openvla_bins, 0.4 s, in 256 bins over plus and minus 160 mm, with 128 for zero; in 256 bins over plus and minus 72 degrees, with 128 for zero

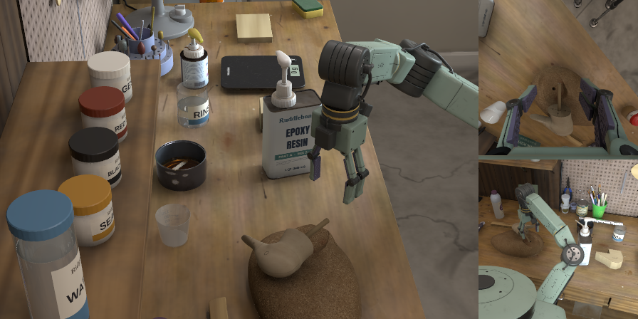R 173 41 1455, 0 81 59, 73 41 -56, 75. Base. Camera 1980, 0 -81 -59

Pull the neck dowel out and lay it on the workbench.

110 166 129 128 128 128 78 128 128 128
